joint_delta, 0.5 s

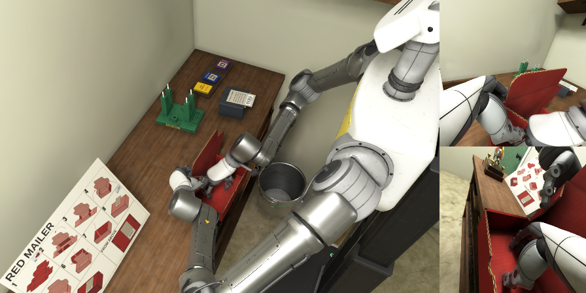R joints 32 26 -82 103 8 -52 48, 450 51 838, 0 0 -100, 65 76 0, 52, tips 13 17 134, 25 85 135, 7 85 135, -11 43 72. L joints 31 58 -74 113 21 -14 90, 511 103 966, -19 -69 -70, -96 27 0, 33, tips 13 -14 134, 26 -65 136, 7 -63 135, -11 -43 72. Torso joints 902. Base. Camera 155 700 2014, 26 -56 -79, -90 -44 2

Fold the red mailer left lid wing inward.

R494499499487494512499497t501504500i500498500m501504501r500500500 L498499501500499499500467t502466493i497521493m499516493r500500495 B500500500
